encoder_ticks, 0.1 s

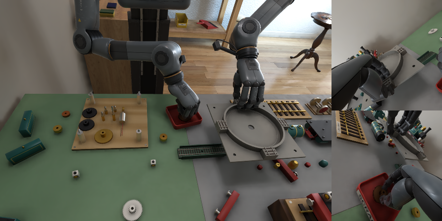R joints 16 13 -53 105 6 -69 25, 464 76 25, 0 0 -100, 79 61 -1, 5, tips 17 30 124, 25 59 125, 6 44 66, -13 42 60. L joints 44 88 -82 131 -2 -47 100, 519 227 124, 25 -1 -97, -97 7 -25, 20, tips 16 -26 123, 25 -62 125, 6 -62 124, -14 -67 121. Torso joints 687. Base. Camera 903 -113 510, -68 18 -71, 17 98 9
2226,2200,1442,3247,2117,1265,2327,5,17,30,124,25,59,125,6,44,66,-13,42,60,2545,3047,1113,3535,2023,1518,3180,20,16,-26,123,25,-62,125,6,-62,124,-14,-67,121,687,0,0,2048

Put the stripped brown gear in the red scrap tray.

2225,2200,1441,3247,2116,1266,2327,11,17,26,124,25,64,125,6,44,67,-14,42,60,2542,3048,1115,3536,2013,1517,3186,5,21,-64,107,23,-39,115,6,-48,118,-13,-60,119,687,0,0,2048
